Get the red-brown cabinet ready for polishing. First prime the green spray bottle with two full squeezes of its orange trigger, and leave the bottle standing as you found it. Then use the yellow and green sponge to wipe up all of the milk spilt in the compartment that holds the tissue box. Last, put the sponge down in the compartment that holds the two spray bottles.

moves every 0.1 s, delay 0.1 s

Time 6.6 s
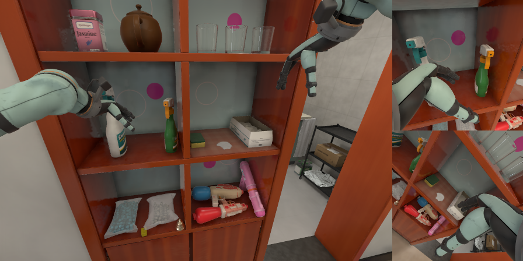C523 R554516347500600500483500598081t513490603i518589604m503590605e603516284 L448545370564571529535507407073t513505604i518420605m503420605e387539278 E490522

L506508524507496483500m500499500
L506508524507496483500
L506509524507496484500
L506509524507496484500
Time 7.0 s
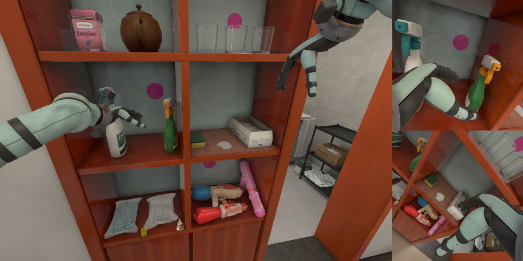C523 R554516346500600500483500598081t513490603i518589604m503590605e603516284 L451548382578549539542505409070t513502604i518419605m503419605e390549283 E490522

L507509525506496483500
L507508525506497483500
L506507523506497484500
L505506518505497487500
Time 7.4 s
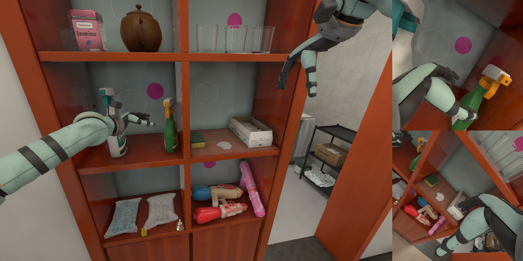C523 R554516346500600500483500598081t513490603i518589604m503590605e603516284 L455552394585524546547502412070t513502604i518419605m503419605e397560289 E490522

L504504512504497491500
L502501506503498495500
hold
hold
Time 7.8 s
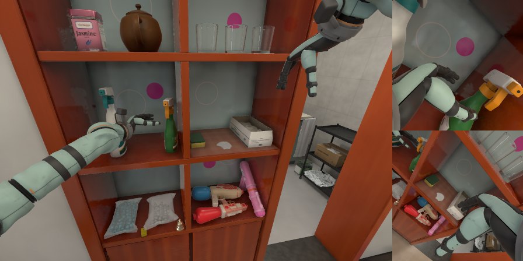C523 R554516346500600500483500598081t513490603i518589604m503590605e602516284 L457554401586509550550500413070t513502604i518419605m503419605e404566292 E490522

hold
hold
hold
hold
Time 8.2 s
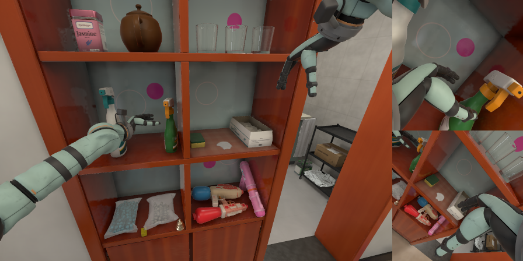C523 R554516346500600500483500598081t513490603i518589604m503590605e603516284 L457554401586509550550500414070t513502604i518419605m503419605e404566292 E490522

L500497497
L499496496
hold
hold
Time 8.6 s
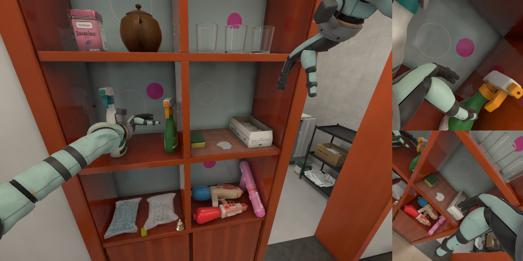C523 R554516346500600500483500598081t513490603i518589604m503590605e602516284 L457553401586509550550500414070t513502604i518419605m503419605e404566292 E490522

hold
L507500502t500495501i500504500m500505500
L514500506
L517500507t500498500i500502500m500501500
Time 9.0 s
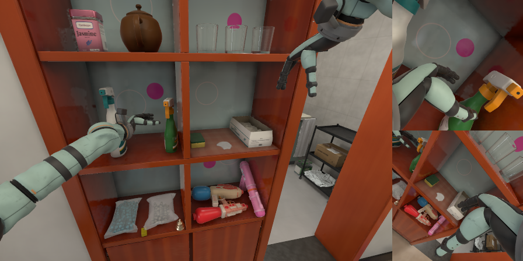C523 R554516346500600500483500598081t513490603i518589604m503590605e603516284 L458554402586509550550500414068t513501604i518420606m503420605e405566293 E490522

L518500507t500489500i500505501m500502500
L517500507t500499500i500502500
L516500507t500493500i500506500m500504500
L515499507t500504500i500499500m500501500
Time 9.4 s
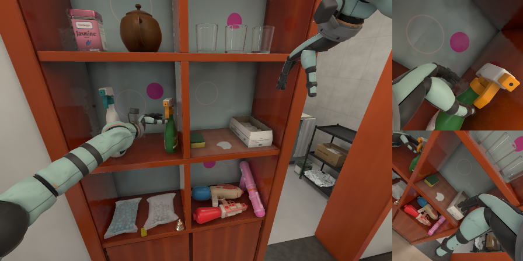C523 R554516346500600500483500598081t513490603i518589604m503590605e602516284 L466554406586509550550500413056t513493605i518425606m504424605e413565296 E490522

L513500505i500498500
L507499502m500499500
hold
L499498497
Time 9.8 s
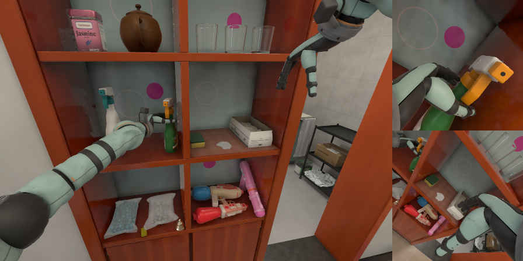C523 R554516346500600500483500598081t513490603i518589604m503590605e602516284 L471555409586509550550500414059t513496605i518425606m504425605e421563298 E490522

hold
hold
hold
hold
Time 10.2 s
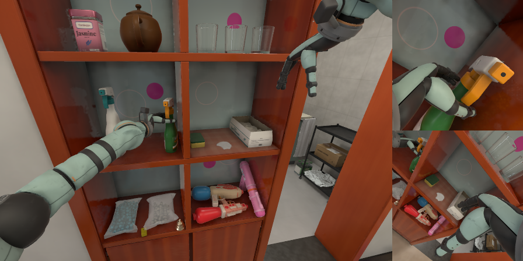C523 R554516346500600500483500598081t513490603i518589604m503590605e602516284 L471555409586509550550500414060t513497605i518424606m504425605e421563298 E490522

hold
hold
L499499496
hold
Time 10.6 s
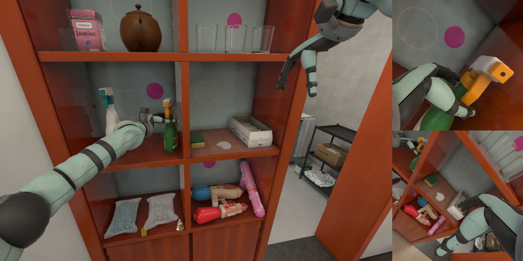C523 R554516346500600500483500598081t513490603i518589604m503590605e602516284 L471555409586509550550500414060t513497605i518424606m504425605e421563298 E490522

hold
hold
Lt500496500i500503500m500506500
Lt500491500i500509500m500511500
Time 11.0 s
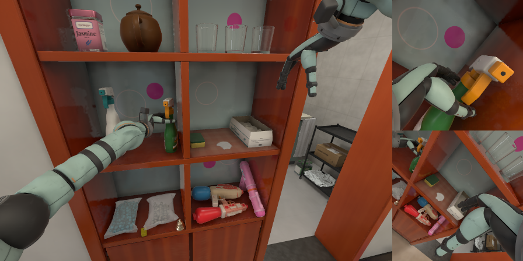C523 R554516346500600500483500598081t513490603i518589604m503590605e602516284 L471555409586509550550500414060t513497605i518424606m504425605e421563298 E490522

Lt500490500i500510500m500512500
Lt500490500i500510500m500512500
Lt500490500i500511500m500513500
Lt500490500i500513500m500511500
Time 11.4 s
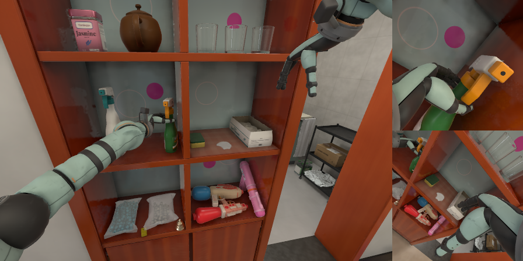C523 R554516346500600500483500598081t513490603i518589604m503590605e602516284 L471555409586509550550500414039t513487605i518435606m504437606e420563298 E490522

Lt500489499i500507499m500500499
Lt500499499m500502498
Lt500493498i500505498m500507497
Lt501486496i499511497m500511497
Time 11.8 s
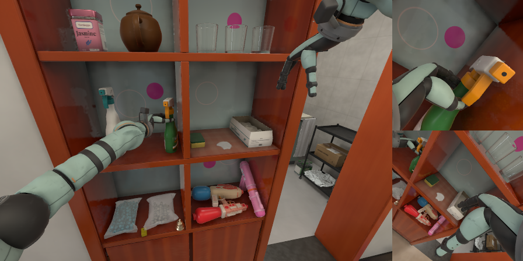C523 R554516346500600500483500598081t513490603i518589604m503590605e602516284 L471555409586509550550500414025t513480605i518444605m504441606e421563298 E490522

hold
Lt501485496
Lt501483495i500509497
Lt502480494i500510496m500509497
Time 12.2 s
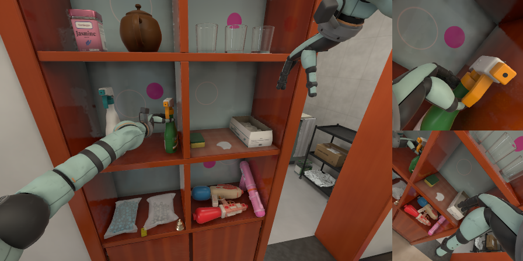C523 R554516346500600500483500598081t513490603i518589604m503590605e602516284 L471555409586509550550500414022t513480604i517446605m503444605e420563298 E490522

Lt502479494i500511496
Lt502483495i500509497m500508497
Lt502480494i499510497m500509497
Lt501482495i499508497m500508497
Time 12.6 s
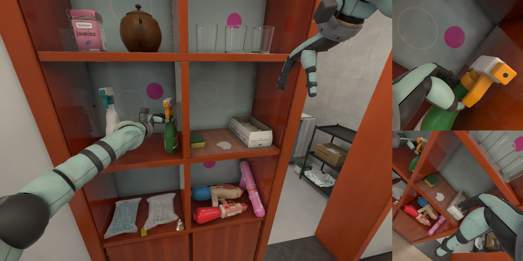C523 R554516346500600500483500598081t513490603i518589604m503590605e602516284 L471555409586509550550500414022t513480604i518447605m503444605e420563298 E490522

Lt501480494i499510497m500509497
L498499498t502479494
hold
Lm501509497
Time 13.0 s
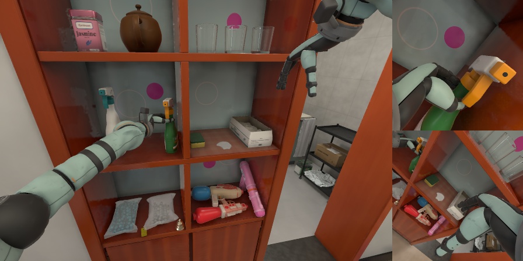C523 R554516346500600500483500598081t513490603i518589604m503590605e602516284 L471555409586509550550500414022t513480604i517447605m503444605e420563298 E490522

hold
hold
L501498496499498500500
L500496494499495500500e499510499
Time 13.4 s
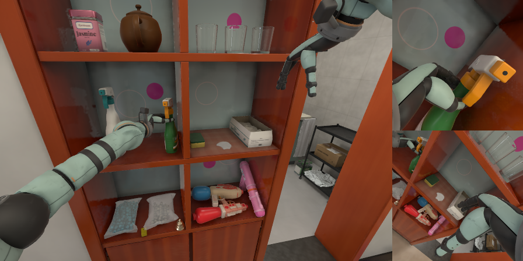C523 R554516346500600500483500598081t513490603i518589604m503590605e602516284 L471555409586509550550500414022t514480604i517447605m504444605e420563298 E490522

L497496493500492499500t500483495i500509497m500508497e499516498
L496496492501490499500t501481494i500510497e501519498
L497496491501490500500t502483495i500509497e505519499
L498497491501490500500t502481494i500510497m500509497e507517499
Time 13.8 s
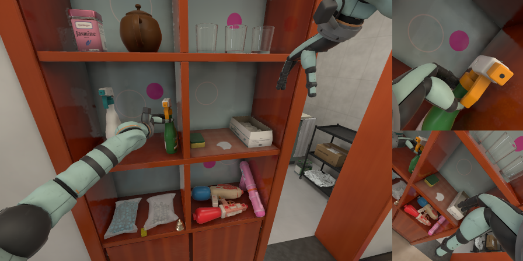C523 R554516346500600500483500598081t513490603i518589604m503590605e602516284 L470554407580509560560500420022t512480604i517447605m504444605e420570297 E490522

R499498497 L498499492500492500500t503480494e507513499
L498501494500494500500e506509499
Lt503482495
Lt502485496i500508497m500508497
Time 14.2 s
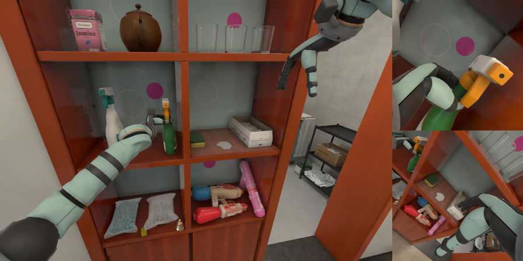C523 R554516346500600500483500598081t513490603i518589604m503590605e602516284 L469555405572509569569500428021t512479604i517446605m504444606e422576296 E490522

Lt502482495i500510497m500509497
Lt502480494i500511496
Lt501485496i500508498m500507498
Lt500495499i500503499m500502499
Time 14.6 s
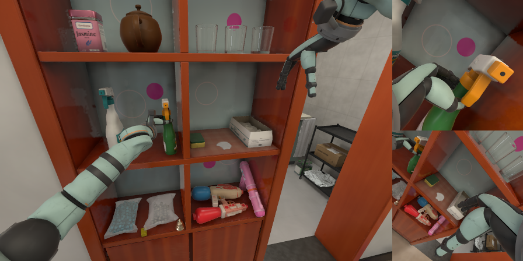C523 R554516346500600500483500598081t513490603i518589604m503590605e602516284 L469555405571509570570500428021t513479604i518446605m504444606e422577296 E490522

Lt500501500i500499500m500499500
L499499498t500501500i499499500m500498500
Lt500501500i499498500m500498500
Lt500502500i500497500m500498500
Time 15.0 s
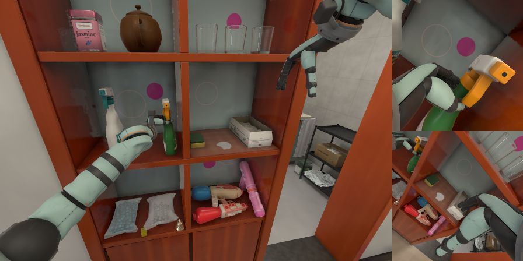C523 R554516346500600500483500598081t513490603i518589604m503590605e602516284 L469555405571509569570500428025t513482604i518445605m504443606e422577296 E490522

Lt500505500i500493500m500494500
Lt499511499i500488500m500489499
Lt499517499i500484500m500485499
Lt500515499i500486500m500487499
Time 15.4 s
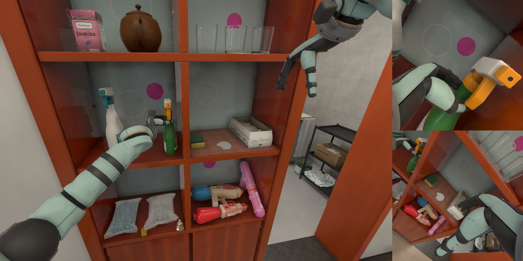C523 R554516346500600500483500598081t513490603i518589604m503590605e602516284 L469555405571509569570500428038t513487604i518438605m504436606e422577296 E490522

Lt500507500m500492500
Lt500500501i500496500
hold
hold
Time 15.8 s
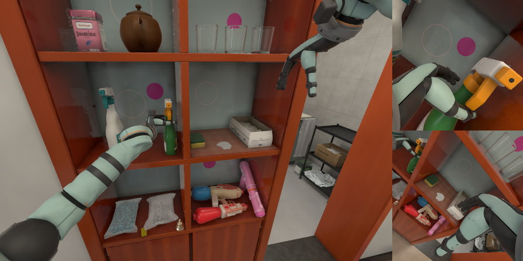C523 R554516346500600500483500598081t513490603i518589604m503590605e602516284 L469555405571509569570500428063t513500604i518424605m504424605e422577296 E490522

Lt500499500
hold
hold
L492498491t500506500i500493500m500494500
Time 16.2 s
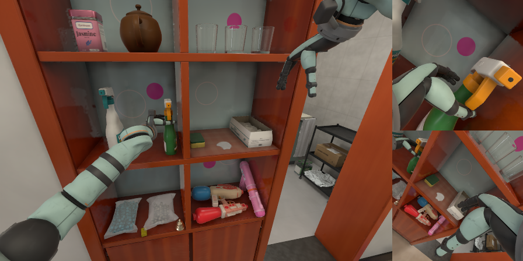C523 R554516346500600500483500598081t513490603i518589604m503590605e602516284 L469555405571509569570500428062t513498605i518424605m504424605e422577296 E490522

L484497484t500512499i500489500m500488500
L480496480t500516496i500485496m500484497
L480495479t500517493i500484493m500483494
L483494484501502503500t500513493i500487493m500486494
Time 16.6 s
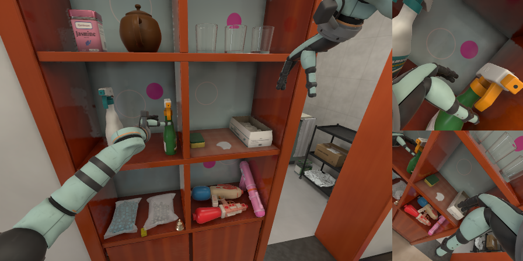C523 R554516346500600500483500598081t513490603i518589604m503590605e602516284 L464554400571509570570500428081t513509604i518413605m504413605e415580293 E490522

L488492490501505508500
L493490496501507512500m500496498
L498489501501508514500
L500489503500508514500e489467501
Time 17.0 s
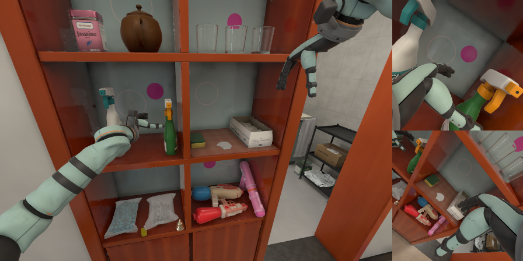C523 R554516346500600500483500598081t513490603i518589604m503590605e603516284 L459552395574516565565509424081t513521597i518400598m504399599e407577291 E490522

L500488503500509514500
L500487503501509515500
L500487502501508515500
L500488502501508515500
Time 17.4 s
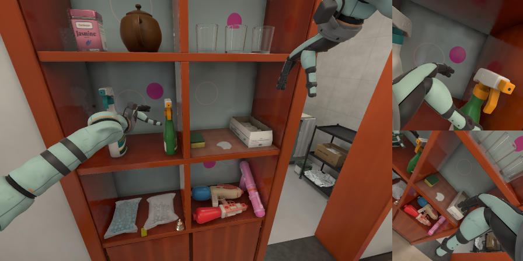C523 R554516346500600500483500598081t513490603i518589604m503590605e602516284 L459548397577533555551523417081t513522597i518400598m504399599e403563292 E490522

L500488503501508515500
L500488504501508515500
L501488503501509515500
L501488503501508515500
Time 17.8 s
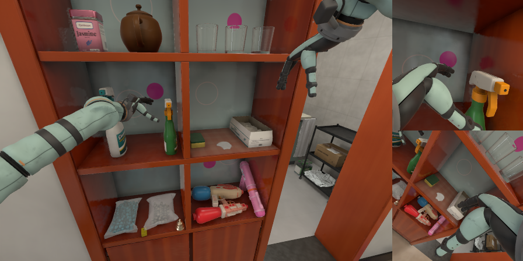C523 R554516346500600500483500598081t513490603i518589604m503590605e603516284 L459544399573549547533534412081t513522597i518400598m504399599e406551293 E490522

L502489502501507513500
L502492501501506510500
L501494500501504507500
L500496498500502504500
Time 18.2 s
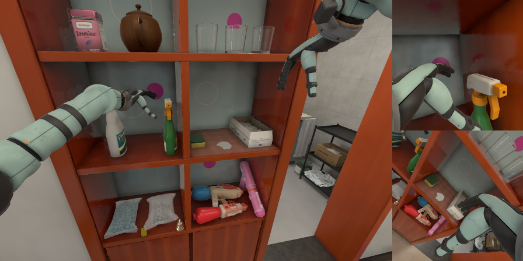C523 R554516346500600500483500598081t513490603i518589604m503590605e602516284 L460540401568562540516540410081t513522597i518400598m504399599e414547295 E490522

hold
hold
hold
L506501499
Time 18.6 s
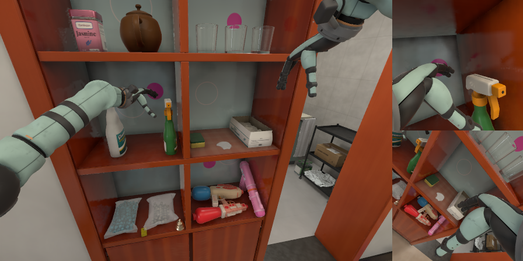C523 R554516346500600500483500598081t513490603i518589604m503590605e602516284 L460540401566565538513540409081t513522597i518400598m504399599e416546296 E490522

L514503500501499500500
L516504501
L515503501
L514503500
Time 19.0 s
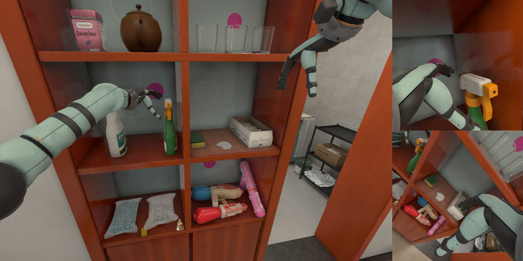C523 R554516346500600500483500598081t513490603i518589604m503590605e603516284 L465541402566564539514541410081t513522597i518400598m504399599e419546297 E490522

L512502500
L509501500
L508501499
hold
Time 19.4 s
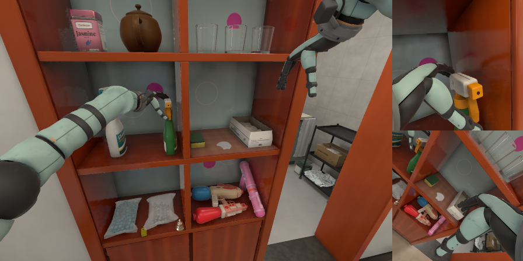C523 R554516346500600500483500598081t513490603i518589604m503590605e602516284 L471543403566564539514541410081t513522597i518400598m504399599e423546298 E490522

L500499498
hold
hold
Lt500498501i500503502m500504502
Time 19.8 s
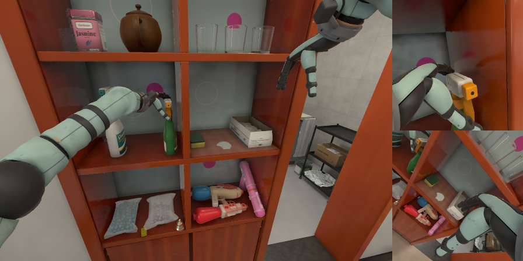C523 R554516346500600500483500598081t513490603i518589604m503590605e602516284 L472543403566564539514541410081t513522597i518400598m504399599e424547298 E490522

Lt500492505i500509506m500509506
Lt500489506i500512507m500513506
Lt500490505i500514505m500513504
Li500508503m500513502
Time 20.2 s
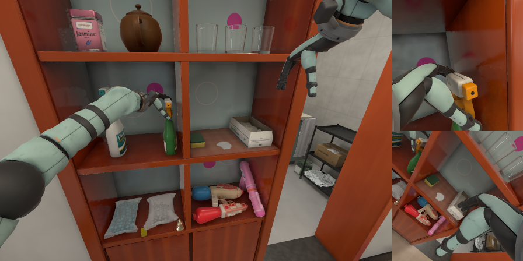C523 R554516346500600500483500598081t513490603i518589604m503590605e602516284 L472543403566564539514541410081t512516601i518406602m504406603e424547298 E490522

Lt500507496i500501500m500511501
Lt500499500i499501500m500501500
Lt500479505i499511503m500504501
Lt501464505i499519503m500509500
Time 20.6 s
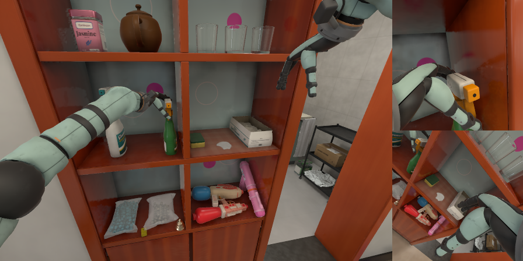C523 R554516346500600500483500598081t513490603i518589604m503590605e602516284 L472543403566564539514541410081t513516600i518411604m504417605e424547298 E490522

Lt501463503i499523503m500513500
Li499524503m500517499
Lt504466500i499528502m500521498
Lt505466499
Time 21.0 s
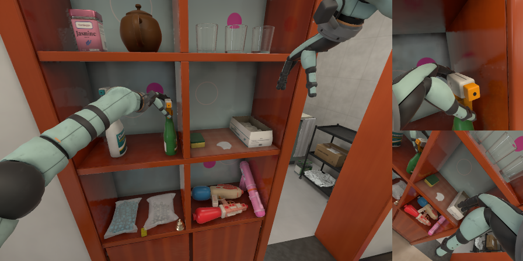C523 R554516346500600500483500598081t513490603i518589604m503590605e602516284 L472543403566564540514542410072t510502605i518416605m504419605e424547298 E490522

hold
hold
Li498524501m500516498
hold
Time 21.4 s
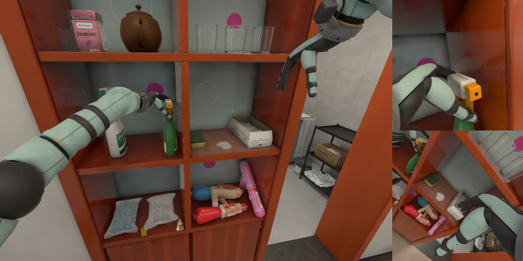C523 R554516346500600500483500598081t513490603i518589604m503590605e602516284 L472543403566564540514542410072t512504605i519418606m504421606e424547298 E490522

Lt501482502i499512502m500508500
Lt499500500i501500500m501500500
Lt499501500i500499500m500499500
Lt499500500i500499500m500498500
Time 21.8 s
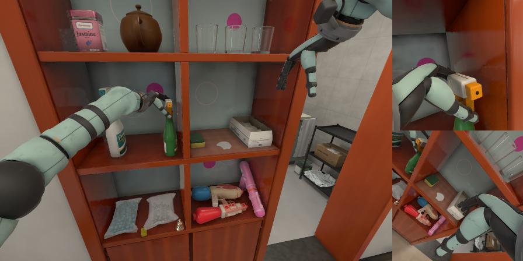C523 R554516346500600500483500598081t513490603i518589604m503590605e602516284 L472543403566564539514541410075t513507604i518417605m504420606e424547298 E490522

Lt498496501i500500501m500499500
Lt498496501i500500501m500499500
Lt498501499i500496498m500490498
Lt498503498i499496498m500487497
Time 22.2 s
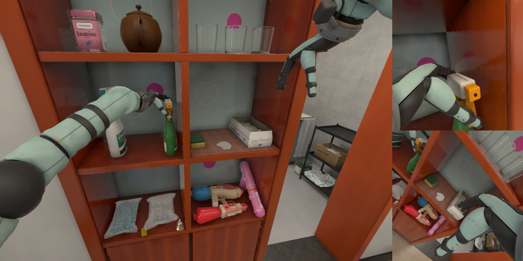C523 R554516347500600500483500598081t513490603i518589604m503590605e602516285 L472543403566564539514541410081t514512602i519410604m504416606e424546298 E490522

Lt498503498i499495497m500490498
L500500497500500500500t499502498i498496497m500497499
Lt500499500i499497496m500501500
Li499498496
